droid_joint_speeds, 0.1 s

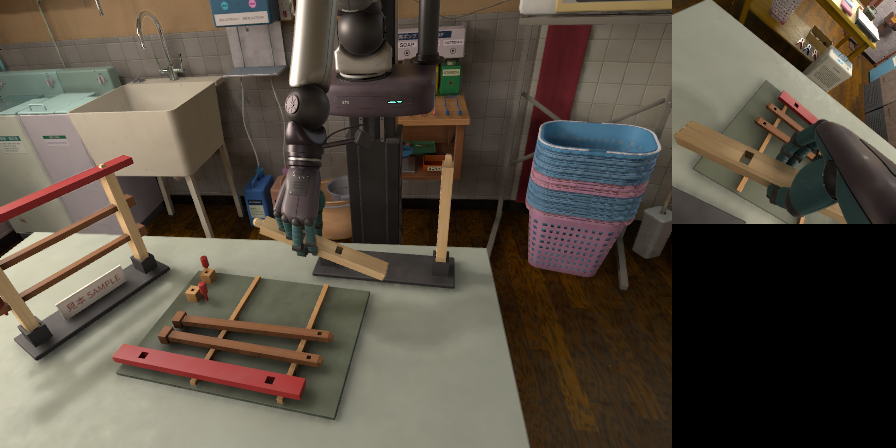R joints 1 43 -5 111 116 3 -116, 532 -26 149, -17 -1 -99, 98 -5 -17, 25, tips 16 27 125, 21 67 126, 3 68 126, -10 40 66, -22 39 60. Torso joints 817. Base. Camera 1118 175 590, -81 -22 -55, -21 98 -8

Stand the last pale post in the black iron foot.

[-0.98, -0.26, -0.46, 0.28, -0.24, -0.89, 0.34, 0.90, 0.000, 0.000, 0.000, 0.000, 0.000, 0.000, 0.000, 0.000, 0.000, 0.000, 0.000, 0.000, 0.000, 0.000, 0.000, 0.000, 0.000, 0.000, 0.00]
